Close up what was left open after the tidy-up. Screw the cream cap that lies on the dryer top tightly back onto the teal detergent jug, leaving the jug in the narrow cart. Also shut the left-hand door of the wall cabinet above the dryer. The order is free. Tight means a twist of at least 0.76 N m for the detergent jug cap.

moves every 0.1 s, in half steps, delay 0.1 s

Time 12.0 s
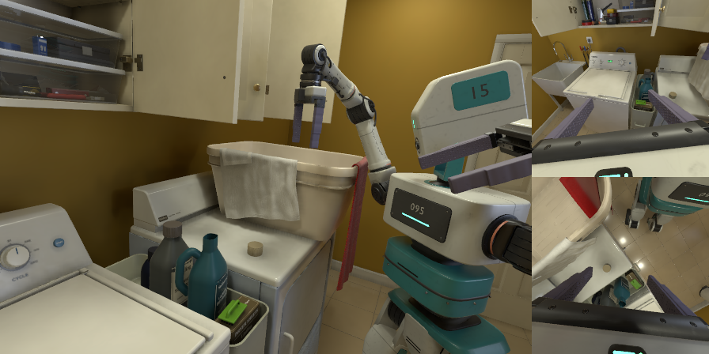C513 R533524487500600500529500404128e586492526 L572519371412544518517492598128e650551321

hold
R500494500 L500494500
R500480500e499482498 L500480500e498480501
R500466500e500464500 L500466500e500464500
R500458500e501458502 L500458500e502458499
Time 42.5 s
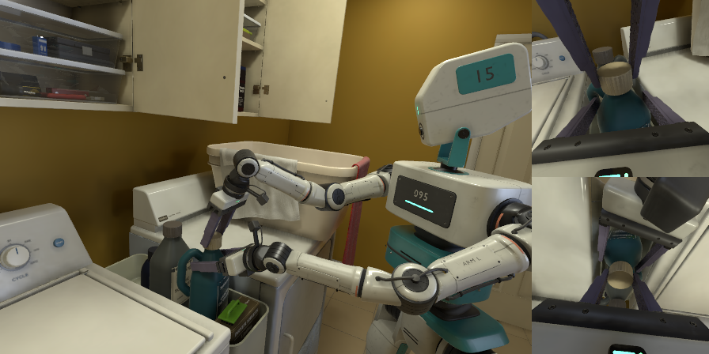C513 R467597453467593517455500410054e554561471 L465613455426538555560500580103e583583388

hold
R494502502500502500518
hold
hold
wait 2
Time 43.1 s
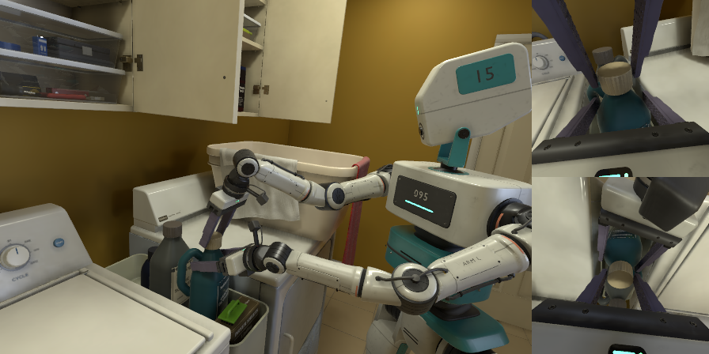C513 R467597453467593517455500411071e554560471 L465613455426538556560500580103e583583388

hold
R498504499499492498500
R498502499499476498500
R498502499500466500500
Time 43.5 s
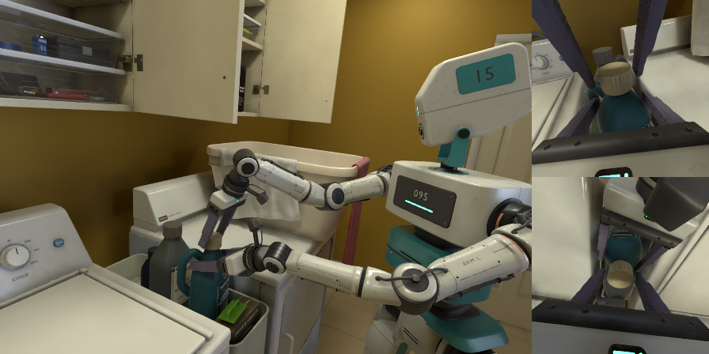C513 R467597453466593515459500409072e554560471 L465613455426538555560500580102e583583388

R498502499500462500500
R498504499502462499500
R498504499502462499500
R498504499500462500500
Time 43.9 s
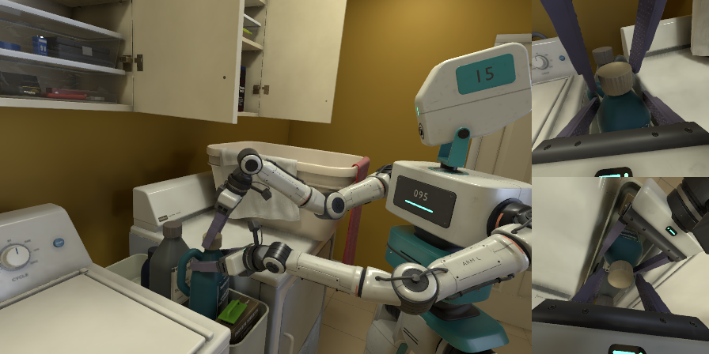C513 R467597453463593505487501401072e555568471 L465613455426538555560500580102e583583388

R496502499500462500500
R496504499499462498500
R497502497499462498500
R498502499500462500500
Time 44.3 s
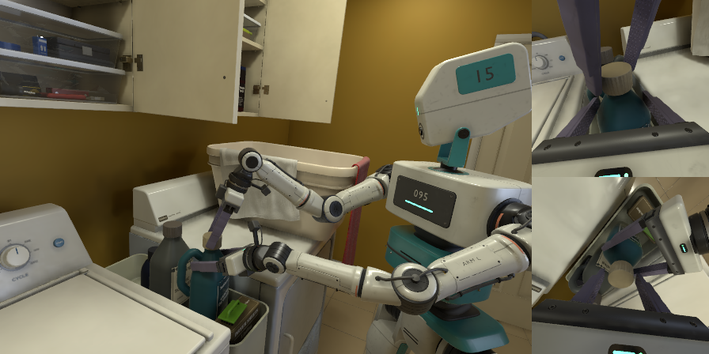C513 R467596452463593494517500401072e554571473 L465613455426538555560500580102e583583388

R498504499500462500500
R498504499500462500500
R498504499500462500500
R498504499500462500500
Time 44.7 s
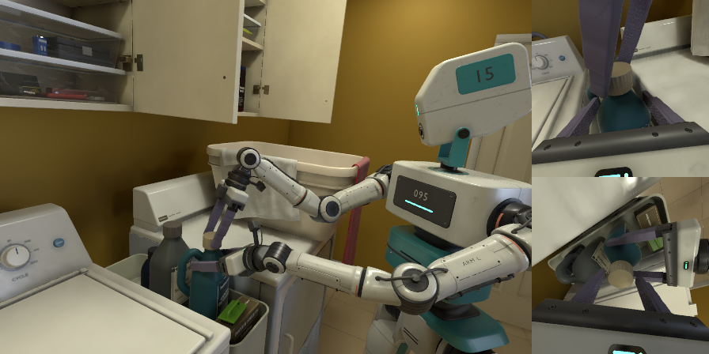C513 R467596452466593483545501411072e553572476 L465613455426538555560500580102e583583388

R499502498500462500500
R498502499499462498500
R498502499501462498500
R498502501500462500500
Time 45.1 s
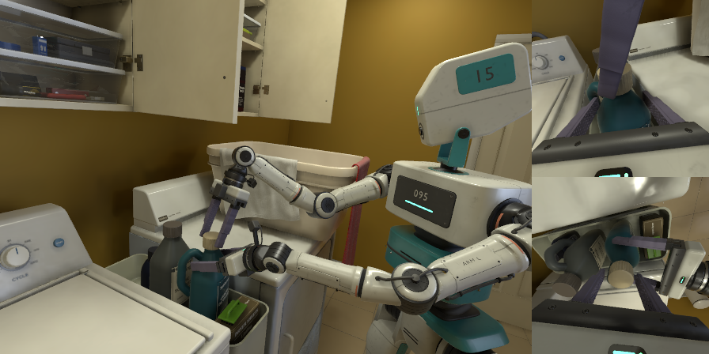C513 R467596452473593474569500428072e550571480 L465613455426538555560500580102e583583388

R499504498500462500500
R498502499500464500500
R498502499500466500500
R498502501500476500500
